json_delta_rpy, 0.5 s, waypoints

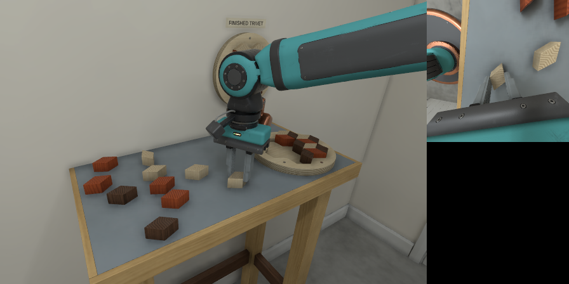R 387 253 32, 0 0 -100, 74 67 0, 29. Camera -51 461 342, 85 -28 -44, -30 -95 2

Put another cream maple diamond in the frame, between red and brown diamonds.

{"arm": {"position": {"x": 3.3, "y": -6.5, "z": 39.1}, "rotation": {"roll": 0.0, "pitch": -0.1, "yaw": 0.0}, "grip": 0.21}}
